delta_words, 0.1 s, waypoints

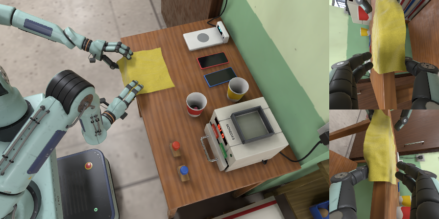R -129 1023 611, 50 26 82, 33 -94 10, 63, tips 0 -43 177, 15 43 178, -15 43 178. L -181 1022 786, 92 30 -24, -33 94 -10, 64, tips 0 44 177, 15 -43 178, -15 -43 178. Camera 1878, 1 89 45, 100 -1 0

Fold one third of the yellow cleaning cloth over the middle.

R left 19 up 6 near 7 tipaway 0 close 16t500509500i500492500m500492500 L left 19 up 6 near 5 tipaway 0 close 14t500492500i500508500m500508500
